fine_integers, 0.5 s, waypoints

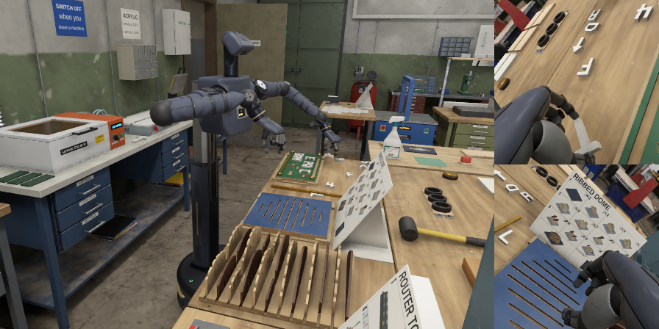R 426 -290 271, 0 0 -100, 96 29 0, 19, tips 15 23 125, 15 71 125, 6 44 74, -10 40 66, -21 39 59. L 458 445 71, 2 0 -100, -92 38 -2, 35, tips 15 -11 124, 15 -78 125, 6 -45 63, -10 -42 57, -22 -41 52. Base. Camera 961 -1477 653, -46 83 -32, 87 49 2
42565,-29041,27139,18643,25258,13,1939,1451,2289,12462,1495,7090,12528,641,4368,7387,-997,4030,6580,-2131,3915,5938,45755,44515,7098,-17358,26022,-195,3493,1503,-1120,12426,1501,-7760,12531,639,-4467,6309,-1022,-4168,5674,-2163,-4118,5172,0,0,0

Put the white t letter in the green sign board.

42565,-29047,27137,18643,25258,14,1964,1468,2227,12382,1478,7054,12522,632,4398,7364,-1017,4003,6556,-2084,3916,5913,43590,38290,7590,-7016,30571,-227,1991,1590,-2016,12416,1583,-6831,12430,641,-4475,6295,-1026,-4275,5563,-2118,-4106,5165,-1,0,-4
